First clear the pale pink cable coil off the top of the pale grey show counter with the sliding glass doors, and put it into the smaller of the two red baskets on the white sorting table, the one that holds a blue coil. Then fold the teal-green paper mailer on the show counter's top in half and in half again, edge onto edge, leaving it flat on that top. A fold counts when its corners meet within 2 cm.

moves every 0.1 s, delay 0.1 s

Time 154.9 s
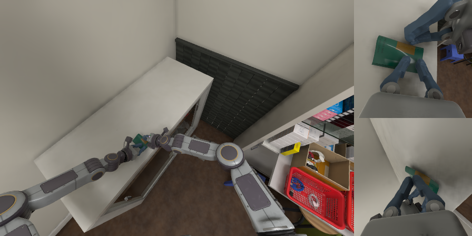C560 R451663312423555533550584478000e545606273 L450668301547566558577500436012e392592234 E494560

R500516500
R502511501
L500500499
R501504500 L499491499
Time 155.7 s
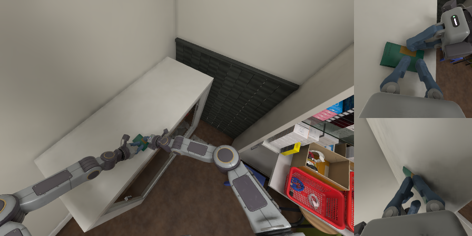C560 R451667312423554533549584478000e543609272 L447663303548566558577500436012e391589233 E494560

L475506524502500498500
L484515515
L492519507
L497515502
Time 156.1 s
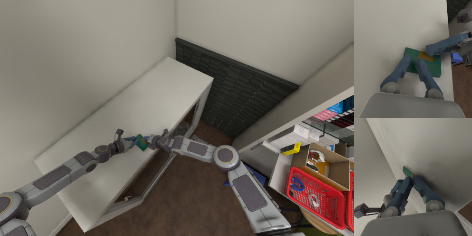C560 R451667312423554533550584478000e543609272 L438666310549564559577500436012e392591234 E494560

hold
L500503500
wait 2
R497494502e498500500
R493487505
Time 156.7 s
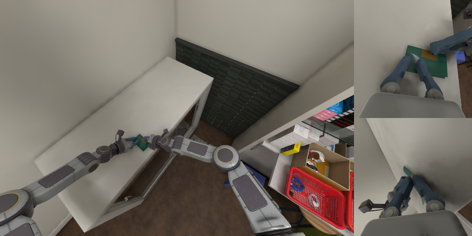C560 R451667312423554533550584478000e543609272 L438668310549564559577500436012e393593235 E494560

R486489510
R483497513 L500501500
R488508511
R495513506
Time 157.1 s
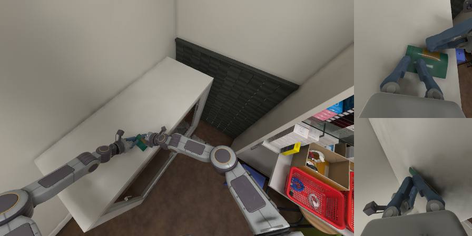C560 R447665314423555533550584478000e539608271 L438668310549564559577500436012e393592235 E494560

R500511503
hold
hold
R500503500
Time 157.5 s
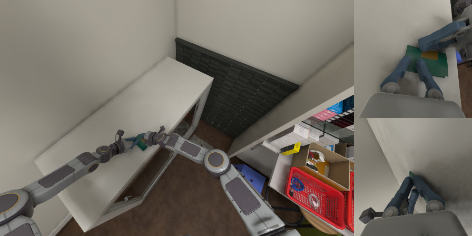C560 R446667316423554533550584478000e535610269 L438668310549564559577500436012e393592235 E494560

R497495502
R492488505
R486490510
R484499513
